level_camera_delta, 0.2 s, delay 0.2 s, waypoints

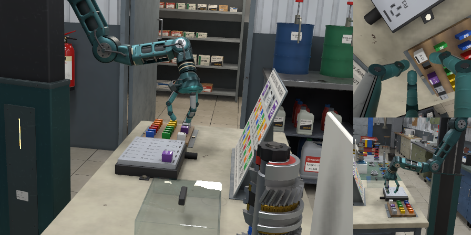R 53 374 1478, 0 100 1, -38 -1 93, 31, tips 0 -14 153, 37 21 152, -12 7 152. Base. Camera 480, 1 25 97, 100 -5 0

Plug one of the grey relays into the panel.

R515501599503500501501t500500500i501500500m500500500 B501500500
